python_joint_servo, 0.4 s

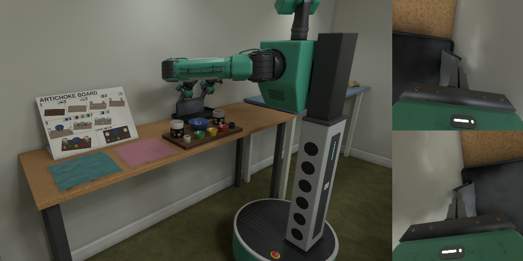R joints 82 17 -95 80 49 -69 -16, 757 -26 121, 58 0 -82, -82 1 -58, 2. L joints 86 34 -100 89 53 -60 -21, 755 165 121, 58 0 -82, 82 0 58, 2. Torso joints 641. Base. Camera -587 1143 523, 72 -60 -35, -64 -77 -1
right.servo_j([1.430, 0.294, -1.654, 1.399, 0.863, -1.198, -0.287])
right.gripper.move(0.002)
left.servo_j([1.496, 0.585, -1.748, 1.556, 0.924, -1.053, -0.367])
left.gripper.move(0.002)
torso.move(0.641)
base.move(0.000, 0.000, 0.000)

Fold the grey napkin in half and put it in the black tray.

right.servo_j([1.408, 0.315, -1.667, 1.461, 0.823, -1.218, -0.233])
right.gripper.move(0.003)
left.servo_j([1.471, 0.610, -1.758, 1.616, 0.872, -1.068, -0.313])
left.gripper.move(0.000)
